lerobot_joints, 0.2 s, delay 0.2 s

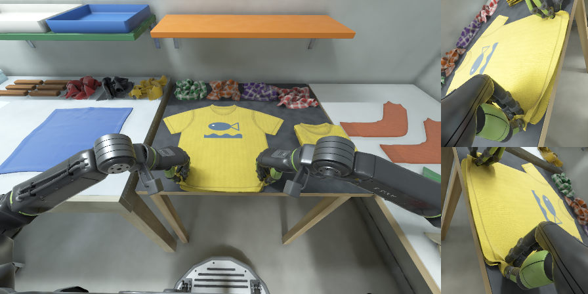R joints 49 57 -56 135 -123 69 -155, 373 -128 16, 1 1 -100, 70 71 2, 2, tips 15 35 125, 21 52 126, 4 52 126, -13 51 122, -28 54 109. L joints 41 53 -47 135 56 -74 23, 373 127 16, 1 -1 -100, -71 70 -2, 2, tips 15 -36 125, 21 -52 126, 4 -54 126, -12 -53 122, -28 -54 109. Torso joints 326. Base. Camera 98 1 472, 66 1 -75, 2 -100 0
{"right_j1.pos": 48.8, "right_j2.pos": 56.7, "right_j3.pos": -55.8, "right_j4.pos": 134.7, "right_j5.pos": -122.7, "right_j6.pos": 68.9, "right_j7.pos": -154.8, "right_grip.pos": 2, "right_thumb_x.pos": 14.5, "right_thumb_y.pos": 35.1, "right_thumb_z.pos": 124.8, "right_index_x.pos": 21.3, "right_index_y.pos": 51.6, "right_index_z.pos": 125.7, "right_middle_x.pos": 4.0, "right_middle_y.pos": 52.4, "right_middle_z.pos": 125.7, "right_ring_x.pos": -12.5, "right_ring_y.pos": 51.1, "right_ring_z.pos": 122.1, "right_little_x.pos": -28.1, "right_little_y.pos": 54.4, "right_little_z.pos": 109.3, "left_j1.pos": 41.1, "left_j2.pos": 53.0, "left_j3.pos": -46.7, "left_j4.pos": 134.9, "left_j5.pos": 55.9, "left_j6.pos": -74.2, "left_j7.pos": 22.9, "left_grip.pos": 3, "left_thumb_x.pos": 14.7, "left_thumb_y.pos": -35.5, "left_thumb_z.pos": 124.7, "left_index_x.pos": 21.2, "left_index_y.pos": -51.8, "left_index_z.pos": 125.8, "left_middle_x.pos": 4.1, "left_middle_y.pos": -54.1, "left_middle_z.pos": 125.5, "left_ring_x.pos": -12.5, "left_ring_y.pos": -52.7, "left_ring_z.pos": 121.9, "left_little_x.pos": -28.1, "left_little_y.pos": -54.4, "left_little_z.pos": 109.3, "t1.pos": 325.6, "forward.pos": 0.0, "left.pos": 0.0, "turn_left.pos": 0.0}

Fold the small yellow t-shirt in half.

{"right_j1.pos": 48.6, "right_j2.pos": 56.1, "right_j3.pos": -56.1, "right_j4.pos": 134.6, "right_j5.pos": -123.2, "right_j6.pos": 69.0, "right_j7.pos": -154.6, "right_grip.pos": 0, "right_thumb_x.pos": 17.3, "right_thumb_y.pos": 59.6, "right_thumb_z.pos": 116.7, "right_index_x.pos": 20.1, "right_index_y.pos": 38.4, "right_index_z.pos": 120.7, "right_middle_x.pos": 4.3, "right_middle_y.pos": 43.7, "right_middle_z.pos": 122.9, "right_ring_x.pos": -12.5, "right_ring_y.pos": 47.4, "right_ring_z.pos": 122.0, "right_little_x.pos": -27.5, "right_little_y.pos": 49.4, "right_little_z.pos": 109.3, "left_j1.pos": 41.1, "left_j2.pos": 52.4, "left_j3.pos": -47.2, "left_j4.pos": 134.8, "left_j5.pos": 55.5, "left_j6.pos": -74.6, "left_j7.pos": 23.1, "left_grip.pos": 0, "left_thumb_x.pos": 15.8, "left_thumb_y.pos": -46.3, "left_thumb_z.pos": 123.4, "left_index_x.pos": 20.9, "left_index_y.pos": -44.9, "left_index_z.pos": 123.7, "left_middle_x.pos": 4.1, "left_middle_y.pos": -46.9, "left_middle_z.pos": 125.7, "left_ring_x.pos": -12.5, "left_ring_y.pos": -48.2, "left_ring_z.pos": 121.9, "left_little_x.pos": -27.1, "left_little_y.pos": -49.2, "left_little_z.pos": 109.3, "t1.pos": 325.4, "forward.pos": -0.1, "left.pos": 0.2, "turn_left.pos": 0.0}
